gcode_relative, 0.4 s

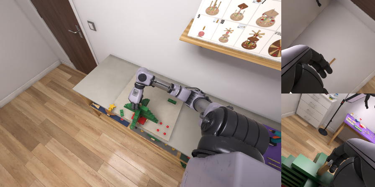R 377 -348 212, -5 2 -100, -4 100 2, 36, tips 15 22 124, 23 72 125, 5 72 125, -12 42 61, -27 39 55. L 478 295 345, 69 8 -72, -73 12 -67, 42, tips 15 -18 124, 23 -76 125, 5 -75 125, -13 -76 122, -34 -76 109. Base. Head -60 58. Camera 194 -60 894, 27 -46 -84, -87 -50 0

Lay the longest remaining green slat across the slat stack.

T1 G91 G1 X20.4 Y-3.8 Z22.4 A-0.5 B0.9 C-2.0 S35.6
T1 M100 (ring) 0.1 -0.7 3.8
T1 M100 (little) 0.2 -0.7 1.1
